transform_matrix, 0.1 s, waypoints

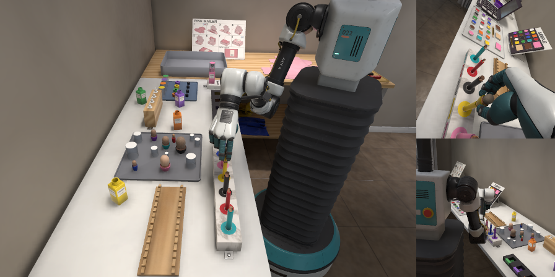R 491 -236 141, 2 1 -100, 97 24 2, 15, tips 15 33 124, 24 62 125, 6 64 125, -10 42 56, -22 42 51. Base. Camera 1061 -7 620, -73 -38 -57, -48 88 3
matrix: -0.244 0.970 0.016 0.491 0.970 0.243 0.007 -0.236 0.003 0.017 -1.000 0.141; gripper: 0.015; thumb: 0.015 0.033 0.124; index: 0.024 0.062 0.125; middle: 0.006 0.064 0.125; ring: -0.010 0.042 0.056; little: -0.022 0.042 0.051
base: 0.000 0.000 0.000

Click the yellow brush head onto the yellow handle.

matrix: -0.243 0.970 0.012 0.490 0.970 0.243 0.007 -0.237 0.004 0.013 -1.000 0.139; gripper: 0.000; thumb: 0.017 0.049 0.119; index: 0.023 0.054 0.122; middle: 0.006 0.057 0.122; ring: -0.011 0.042 0.056; little: -0.021 0.041 0.052
